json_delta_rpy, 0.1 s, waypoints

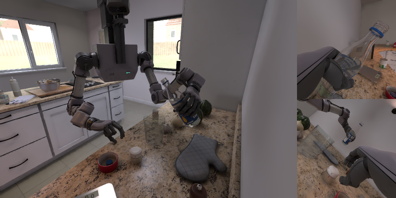R 462 -171 1060, 57 38 -73, 47 57 67, 37, tips 15 20 124, 23 73 125, 5 73 126, -11 41 66, -27 37 59. L 631 50 1227, -4 -71 -70, -84 40 -36, 40, tips 15 -16 123, 23 -70 124, 5 -71 124, -14 -78 121, -36 -83 108. Base. Camera 1023 -336 1467, -81 49 -33, 52 85 0

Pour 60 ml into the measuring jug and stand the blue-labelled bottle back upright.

{"right": {"position": {"x": -10.6, "y": 31.7, "z": -3.2}, "rotation": {"roll": 2.9, "pitch": -2.8, "yaw": 4.4}, "thumb": {"thumb_x": -0.1, "thumb_y": 0.0, "thumb_z": 0.0}, "index": {"index_x": 0.4, "index_y": -0.8, "index_z": 0.0}, "ring": {"ring_x": -0.2, "ring_y": 0.0, "ring_z": 0.1}, "little": {"little_x": -0.3, "little_y": -0.1, "little_z": 0.1}}, "left": {"position": {"x": -27.5, "y": 31.6, "z": -24.9}, "rotation": {"roll": 4.4, "pitch": -6.0, "yaw": -0.7}, "grip": 0.26, "thumb": {"thumb_x": 0.3, "thumb_y": -27.2, "thumb_z": -5.0}, "index": {"index_x": 1.0, "index_y": 12.9, "index_z": -2.0}, "middle": {"middle_x": 0.0, "middle_y": 10.4, "middle_z": -3.6}, "ring": {"ring_x": 0.0, "ring_y": 6.6, "ring_z": -0.6}, "little": {"little_x": -10.1, "little_y": 6.7, "little_z": 0.6}}}
